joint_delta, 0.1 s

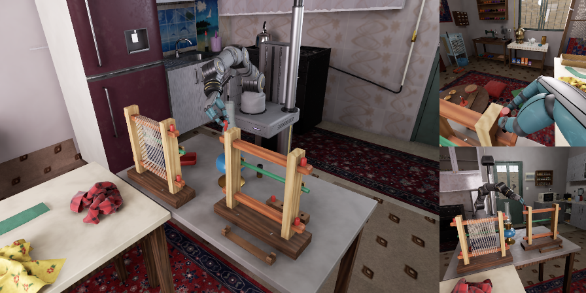R joints -14 45 13 48 17 37 26, 643 323 1153, -1 70 -72, 100 0 -1, 5, tips 13 26 104, 13 49 105, 5 38 53. Torso joints 570. Base. Camera 1285 913 1532, -64 -61 -47, -67 74 -4

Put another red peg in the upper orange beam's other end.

R494508497491497498505495t501512497i502488496m500499501
